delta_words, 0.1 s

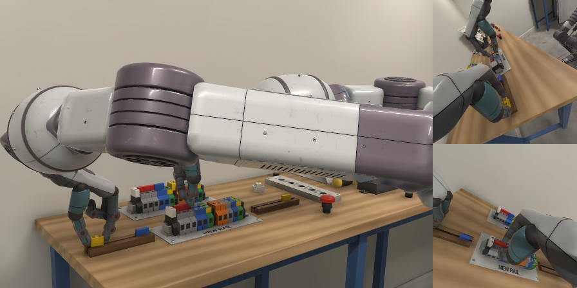R -63 352 1097, -4 100 7, -45 -8 89, 7, tips 22 38 153, 23 78 155, 9 54 93. L -247 409 985, 2 100 2, -79 3 -62, 11, tips 21 -34 153, 24 -77 155, 9 -55 79. Camera 451, 0 20 98, 100 -2 0

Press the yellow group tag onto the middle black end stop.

R right 0 tipaway 0t500500500i500500499m500500500 L right 0 close 11t502482495i503517494m500500500
